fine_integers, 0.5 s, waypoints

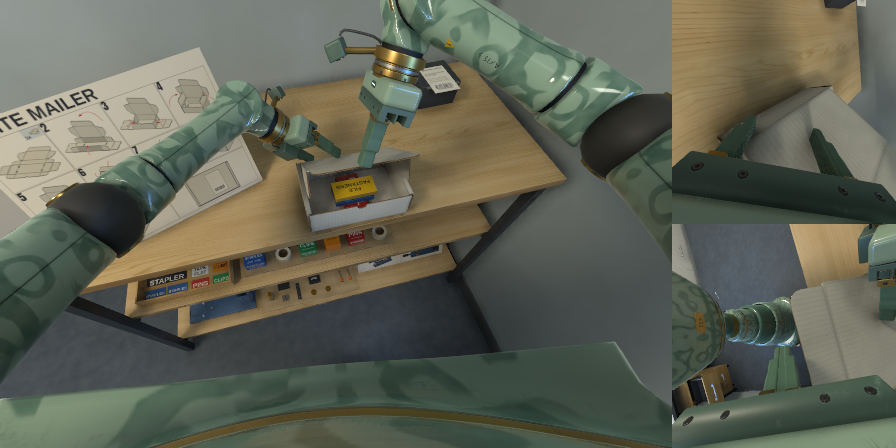R 442 -81 1058, -38 28 -88, 92 9 -37, 0. L 597 -14 911, 11 -67 -74, -40 -71 58, 75. Base. Camera 118 -6 1408, 51 -4 -86, -8 -100 0
44180,-8115,105847,-18402,-19066,854,0,59737,-1358,91070,23843,-4429,3200,7480,0,0,0

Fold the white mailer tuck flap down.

43933,-6287,105447,-17668,-19180,1129,0,59789,-1430,91054,23868,-4437,3166,7478,25,-37,10
